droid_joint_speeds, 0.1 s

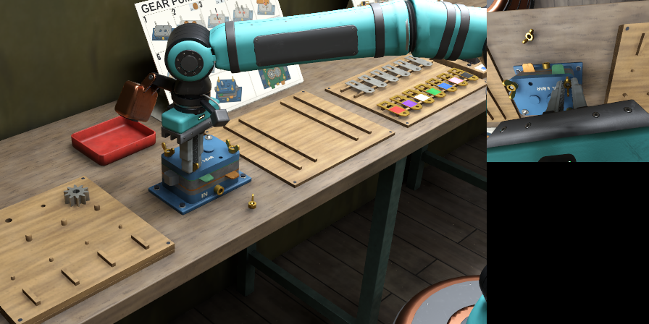R joints 13 10 88 0 81 38, 744 -158 94, 0 0 -100, 77 63 0, 14. Camera 937 951 795, -22 -82 -53, -97 24 3

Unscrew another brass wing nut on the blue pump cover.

[-0.01, 0.00, 0.01, 0.00, -0.01, -0.35, 1.00]
